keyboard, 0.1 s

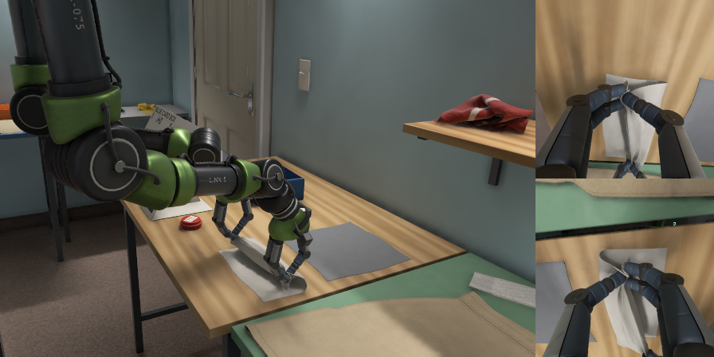R 54 499 858, -1 100 0, -88 0 -48, 0, tips 0 -6 142, 12 8 144, -12 6 144. L -73 485 1023, 0 100 1, 88 0 48, 0, tips 0 5 141, 12 -6 144, -12 -7 144. Base. Camera 537, 1 32 95, 100 -3 0

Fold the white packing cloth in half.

R> d2 f3 w1 L> f4
